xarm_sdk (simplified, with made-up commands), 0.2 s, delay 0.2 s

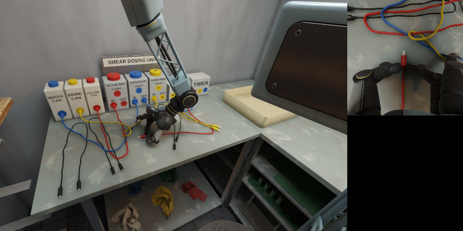R 615 71 809, 37 49 -79, 88 -45 13, 7, tips 0 -20 157, 30 111 168, 0 11 160, -30 118 163. Camera 119 391 1332, 59 -58 -56, -67 -74 7
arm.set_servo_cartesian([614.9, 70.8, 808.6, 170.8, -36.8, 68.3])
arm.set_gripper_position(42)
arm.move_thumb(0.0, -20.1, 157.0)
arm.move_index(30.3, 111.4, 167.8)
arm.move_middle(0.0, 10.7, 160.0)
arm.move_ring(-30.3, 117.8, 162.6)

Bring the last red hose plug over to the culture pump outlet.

arm.set_servo_cartesian([616.4, 71.2, 821.8, 171.1, -37.2, 67.6])
arm.set_gripper_position(0)
arm.move_thumb(0.0, -8.0, 151.3)
arm.move_index(30.3, 112.9, 166.9)
arm.move_middle(0.0, -8.3, 148.0)
arm.move_ring(-30.3, 108.7, 169.6)
